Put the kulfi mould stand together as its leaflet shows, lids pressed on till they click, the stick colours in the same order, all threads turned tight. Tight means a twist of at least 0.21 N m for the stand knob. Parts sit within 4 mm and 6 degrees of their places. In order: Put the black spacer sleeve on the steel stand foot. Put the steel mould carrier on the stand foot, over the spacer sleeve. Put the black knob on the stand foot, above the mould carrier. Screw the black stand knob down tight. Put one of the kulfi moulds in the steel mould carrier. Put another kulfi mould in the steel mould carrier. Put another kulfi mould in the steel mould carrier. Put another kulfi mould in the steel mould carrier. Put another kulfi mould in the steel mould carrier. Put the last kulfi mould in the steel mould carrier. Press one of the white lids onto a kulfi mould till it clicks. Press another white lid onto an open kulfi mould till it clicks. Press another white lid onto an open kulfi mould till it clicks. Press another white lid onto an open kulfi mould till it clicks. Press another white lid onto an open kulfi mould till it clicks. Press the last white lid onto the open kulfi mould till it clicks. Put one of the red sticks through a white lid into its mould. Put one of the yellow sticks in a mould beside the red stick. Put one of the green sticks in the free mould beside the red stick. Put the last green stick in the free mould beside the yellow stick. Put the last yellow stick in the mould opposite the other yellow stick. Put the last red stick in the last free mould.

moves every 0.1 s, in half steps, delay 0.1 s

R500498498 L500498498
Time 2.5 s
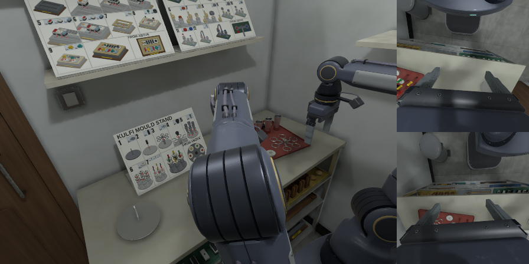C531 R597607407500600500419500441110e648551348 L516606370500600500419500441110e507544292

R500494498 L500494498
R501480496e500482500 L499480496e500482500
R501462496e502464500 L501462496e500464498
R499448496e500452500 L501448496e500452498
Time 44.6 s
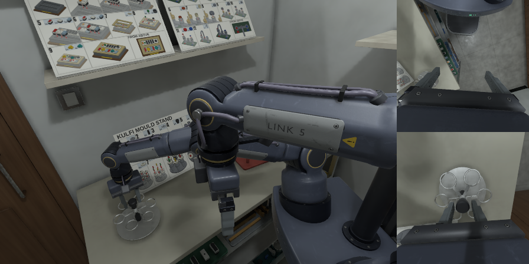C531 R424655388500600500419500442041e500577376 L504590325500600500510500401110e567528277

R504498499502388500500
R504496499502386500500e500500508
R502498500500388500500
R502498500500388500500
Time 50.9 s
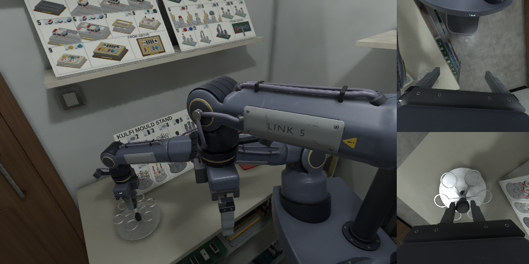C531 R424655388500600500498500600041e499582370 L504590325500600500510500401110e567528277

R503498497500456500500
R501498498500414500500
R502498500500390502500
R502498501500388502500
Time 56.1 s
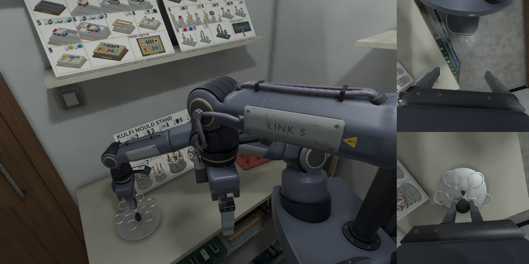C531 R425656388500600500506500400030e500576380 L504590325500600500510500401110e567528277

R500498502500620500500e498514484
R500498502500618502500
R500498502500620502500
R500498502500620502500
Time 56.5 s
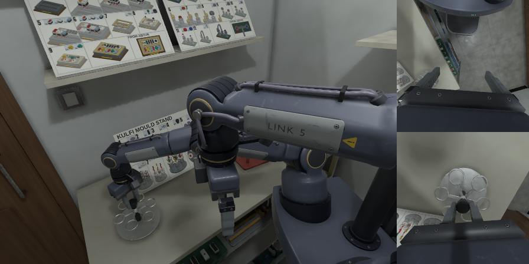C531 R425656388500600500430500429030e500578376 L504590324500600500510500401110e567528277

R500498502500618502500
R500498502500620502500
R500498502500618500500
R502498501500620500500e498516484
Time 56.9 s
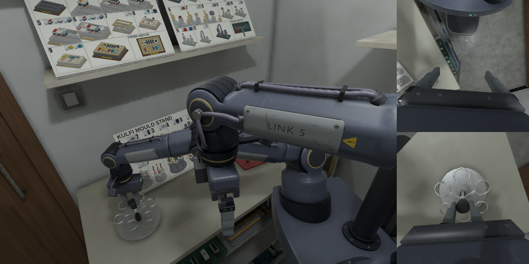C531 R424656388500600500400500504030e500579374 L504590325500600500510500401110e567528277

R502498501502618501500
R502498501502618500500
R502498501500620500500
R502498501500616500500
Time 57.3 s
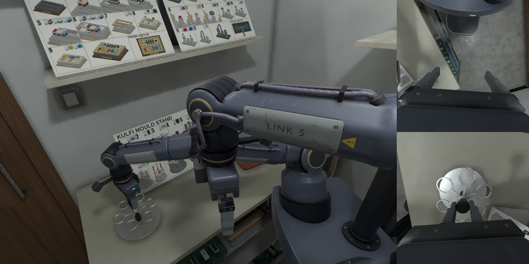C531 R424656388500600500436500577030e499581371 L504590325500600500510500401110e567528277

R502498501500586500500
R502498501500556500500
R502498501500526500500
R502498501500510500500
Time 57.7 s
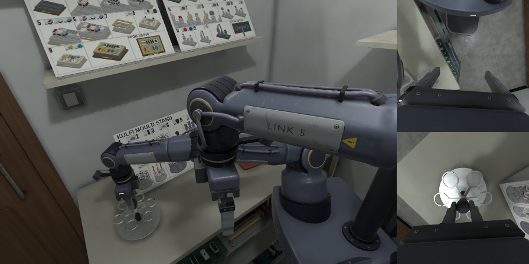C531 R424656388500600500494500600030e499582370 L504590325500600500510500401110e567528277

hold
hold
R502496501502500500511
hold
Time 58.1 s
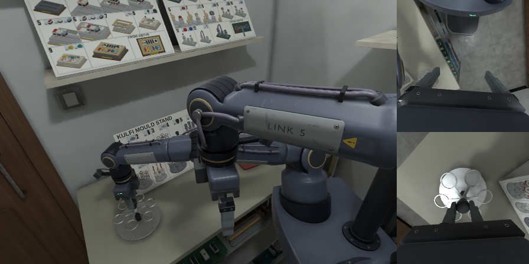C531 R424656388500600500499500600030e499582370 L504590325500600500510500401110e567528277

hold
R504496499
hold
R503498497500492500500
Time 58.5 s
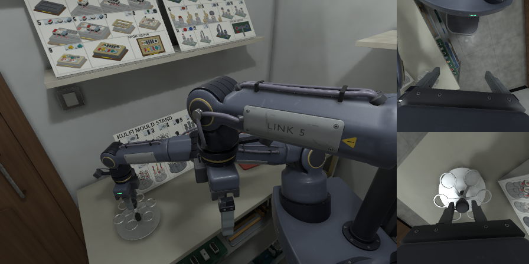C531 R424655388500600500499500600041e499582370 L504590325500600500510500401110e567528277

R502498500500456500500
R502498500500414500500e499500504
R502498501500392500500
R504500499500388500500
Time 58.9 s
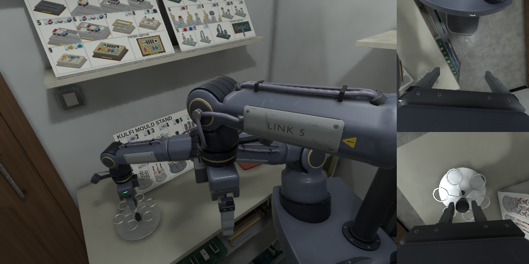C531 R424655388500600501460499591041e499581370 L504590325500600500510500401110e567528277

R502498500500388500500
R502498500500386500500
R502498500500386500500
R504498501500386500500e498496511
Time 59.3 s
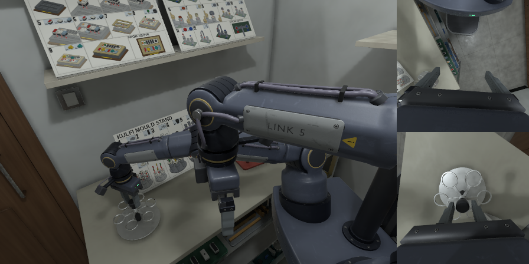C531 R424655388500600500406500535041e500580372 L504590325500600500510500401110e567528277

R504498499500388500500
R502498500500388500500
R502498500500388500500
R502498500500386500500
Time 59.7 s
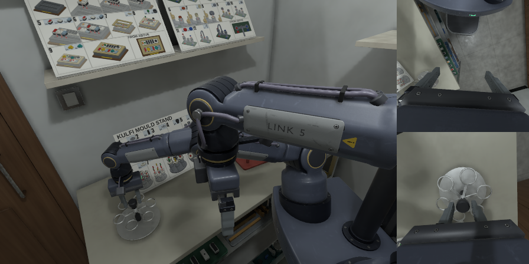C531 R424656388500600500410500457041e500578375 L504590325500600500510500401110e567528277

R502498500500386500500e497502511
R502498501500386500500
R502498500502386500500
R504498499502386500500
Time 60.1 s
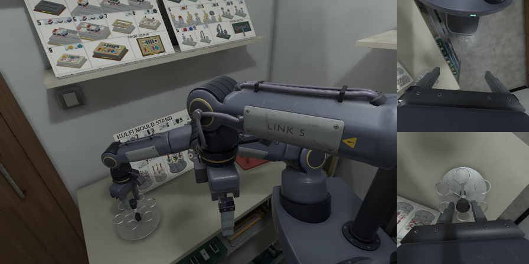C531 R424656388500600500468500405041e500577377 L504590325500600500510500401110e567528277

R502498500500388500500
R502498501500388500500
R502498501500386500500
R504498499500388500500
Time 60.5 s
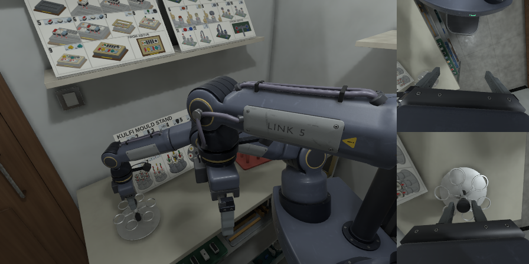C531 R424655388500600500546500411041e500576381 L504590325500600500510500401110e567528277

R502498500500386500500e498502509
R502498500502386500500
R503498497502388500500
R504498499500388500500
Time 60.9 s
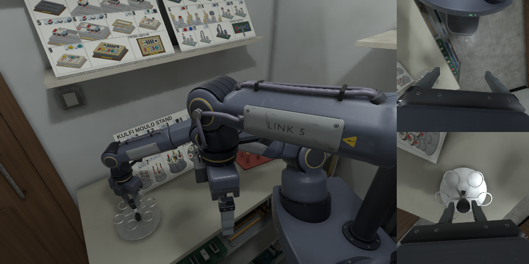C531 R424655388500600500596500471041e500575383 L504590325500600500510500401110e567527277

R502498500500386500500
R502498501500386500500
R502498500500388500500
R502498500500388500500
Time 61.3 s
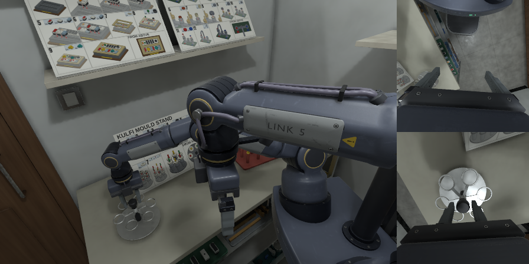C531 R424655388500600500587500549041e500575387 L504590325500600500510500401110e567528277

R502498500500386500500
R504498499500394500460
R504500499500432500500e499504502
R502502500500470500500
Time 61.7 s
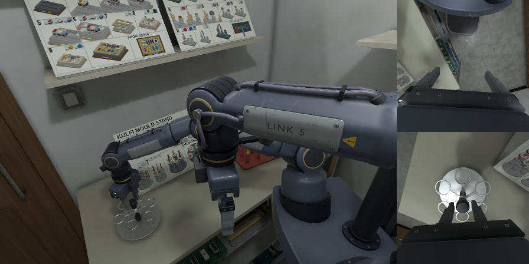C531 R424655388500600500530500595041e500575391 L504590325500600500510500401110e567528277

hold
hold
hold
R502500501500510500500
R502500501500548500500
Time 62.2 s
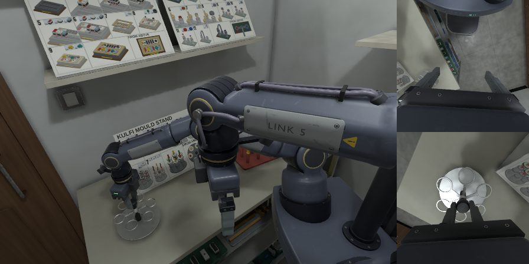C531 R424656388500600500525500597030e500575390 L504590325500600500510500401110e567528277

R502500501500590500500
R502500500500612500500
R502500500500616500500
R502500500500618500500
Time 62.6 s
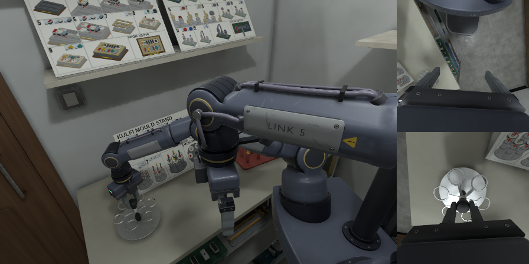C531 R424656388500600500570500572030e500575389 L504590325500600500510500401110e567528277

R502500500500620500500
R502500500500620502500e499504478
R502500500500620502500
R502500500500618500500
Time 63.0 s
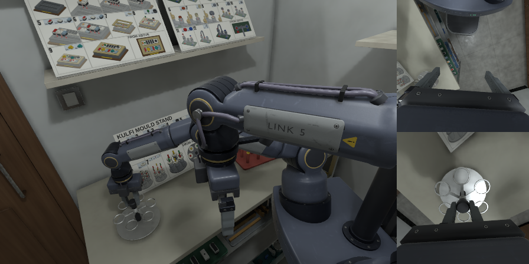C531 R424656388500600500600500496030e500575385 L504590325500600500510500401110e567528277

R502500500500618500500
R502500500500622502500
R502500500500618500500
R502500500500618500500e497512478
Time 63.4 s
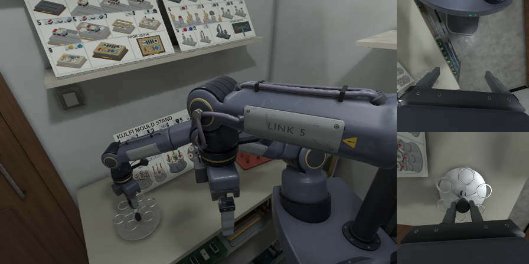C531 R424656388500600500564500423030e500575382 L504590325500600500510500401110e567528277

R500500500500620500500
R500500500500616500500
R500500502500618500500
R500500502500618500500
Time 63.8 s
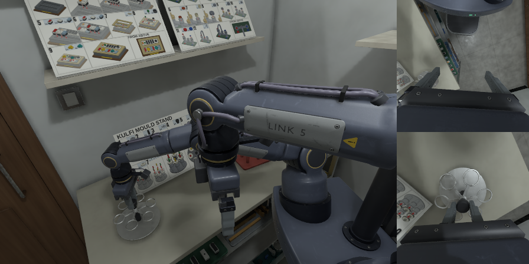C531 R424656388500600500486500401030e500577378 L504590325500600500510500401110e567528277

R500500502500618500500
R502500501500620500500
R502500501500618500500
R502500501500618500500e498514482
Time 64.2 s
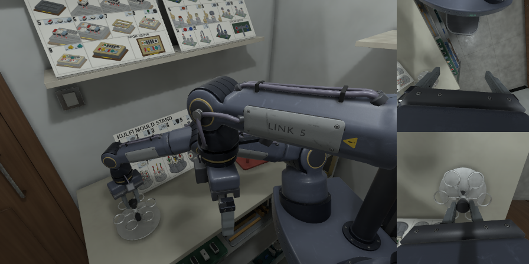C531 R424656388500600500417500444030e500578376 L504590324500600500510500401110e567528277

R502500501500620500500
R502500501500620500500
R502500501500620500500
R502500501500618500500
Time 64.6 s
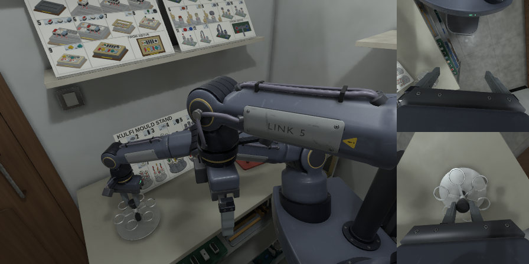C531 R424656388500600500403500524030e500579373 L504590324500600500510500401110e567528277

R502500501500618500500
R502500501500622500500
R502500501500612500500e497516488
R502500501500588500500
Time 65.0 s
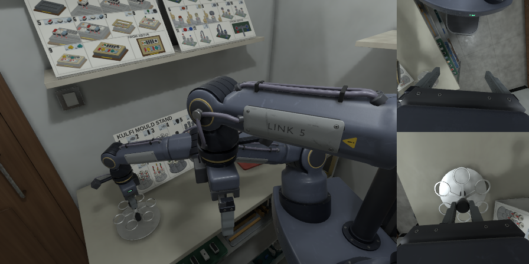C531 R424656388500600500453500588030e500581371 L504590325500600500510500401110e567528277

R502500501500556500500
R502500501500528500500
R502500501500510500500
hold
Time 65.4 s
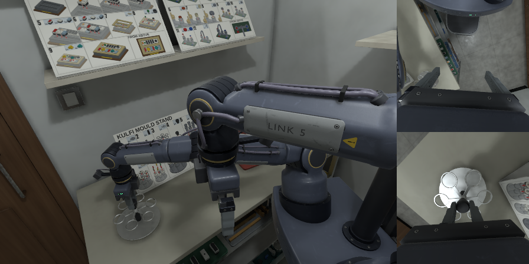C531 R424656388500600500497500600030e499582369 L504590324500600500510500401110e567528277

hold
R502500501500500500511
R502498501
hold
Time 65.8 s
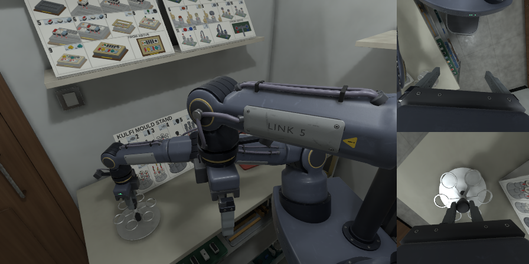C531 R424656388500600500498500600032e499582369 L504590324500600500510500401110e567528277

hold
hold
R501496498500492500500
R502498500500454500500
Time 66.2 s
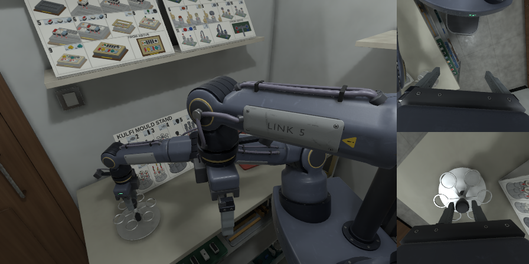C531 R424656388500600500498500600041e499582369 L504590325500600500510500401110e567528277

R502498500500414500500
R504498499500392500500
R504498499500388500500e500496508
R502500501500384500500
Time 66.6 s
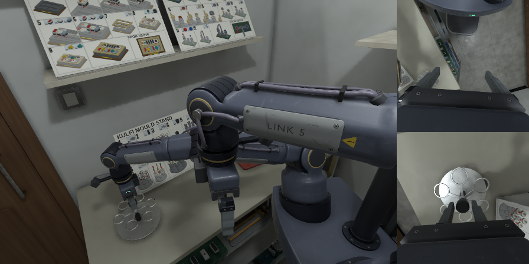C531 R424656388500600500442500582041e499581371 L504590325500600500510500401110e567528277

R502498501500388500500
R502496500500388500500
R502498500500386500500
R502500500500386500500e498500509
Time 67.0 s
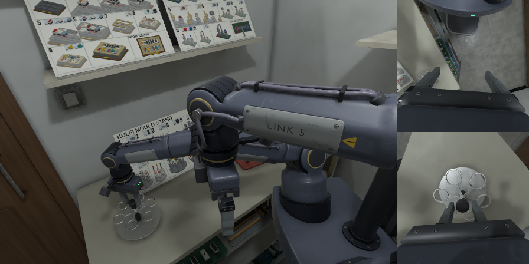C531 R424656388500600500401500515041e500579373 L504590325500600500510500401110e567528277

R502498500500386500500
R504498499500386500500
R502498501500388500500
R502498501500388500500
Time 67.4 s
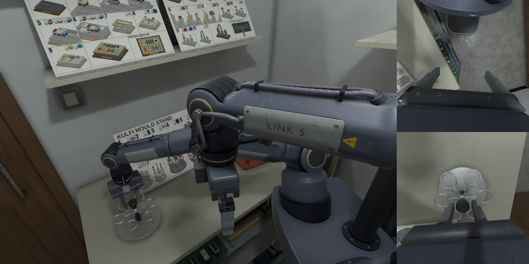C531 R424656388500600500421500439041e500578375 L504590325500600500510500401110e567528277

R502498500500388500500
R504498499500388500500
R504498499500386500500e498500511
R502498500500386500500
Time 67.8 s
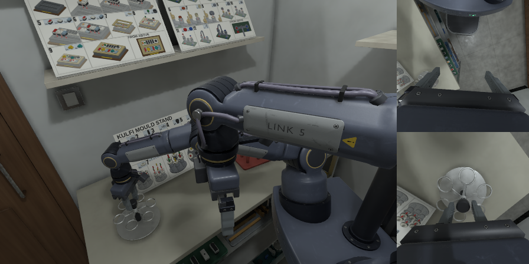C531 R424656388500600500487500401041e500576379 L504590325500600500510500401110e567528277

R502498500502384500500
R502498500500386500500
R504498499500386500500
R502498501500386500500
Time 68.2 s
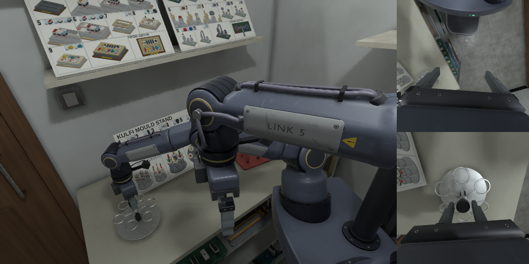C531 R424656388500600500562500422041e500576381 L504590325500600500510500401110e567528277

R502498500500386500500
R502498500500388500500e498504509
R502498500500386500500
R504498499500388502500
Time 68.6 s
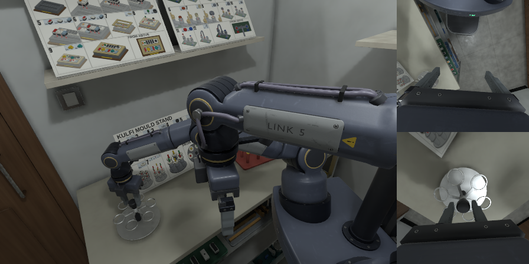C531 R424656388500600500600500490041e500575385 L504590325500600500510500401110e567528277

R502498500500386502500
R502498500500388500500
R502498500500386500500
R504498501500384500500
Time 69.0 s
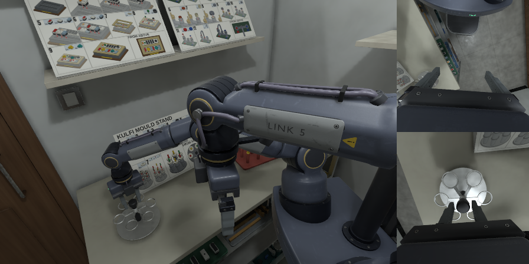C531 R424656388500600500576500565041e500575388 L504590325500600500510500401110e567528277

R504498499500394500460
R502500500500432500500
R502502500500474500500
hold
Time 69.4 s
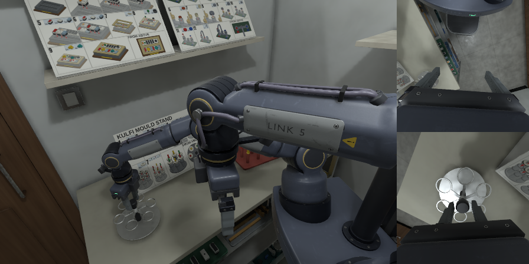C531 R424656388500600500526500597041e500575391 L504590325500600500510500401110e567528277

hold
hold
R502498501500508500500
R502498501500546500500
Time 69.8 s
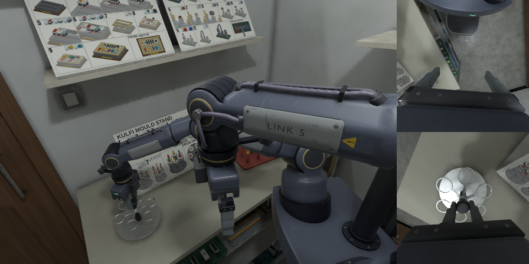C531 R424656388500600500526500597030e500575391 L504590325500600500510500401110e567528277

R502498501500590500500e499502480
R502498500500614500500
R502498500500620500500
R502498500500618500500
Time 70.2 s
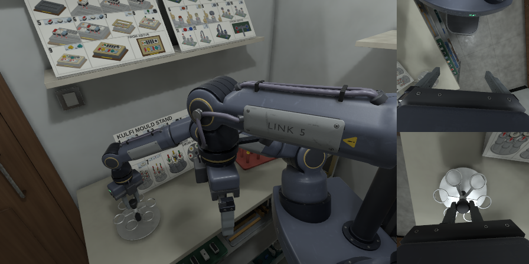C531 R424656388500600500577500564030e500575388 L504590325500600500510500401110e567528277

R502498500500618500500
R502498500500620500500
R502498500500618500500
R502498500500618500500
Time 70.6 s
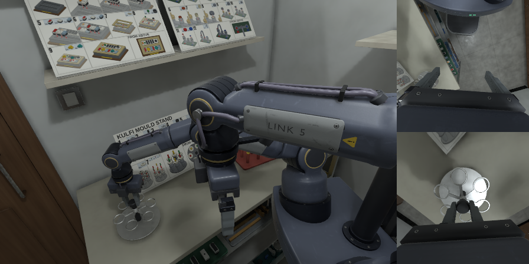C531 R424656388500600500599500486030e500575385 L504590325500600500510500401110e567528277

R502498500500620500500
R502498500500618500500e497512478
R502498500500618500500
R500498500500620500500
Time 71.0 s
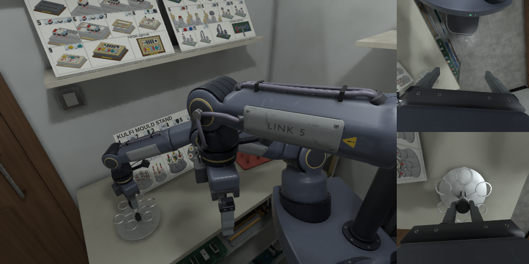C531 R425656388500600500556500417030e500575382 L504590325500600500510500401110e567528277

R500498500500620500500
R500498500500618500500
R500498500500616500500
R500498502500618500500
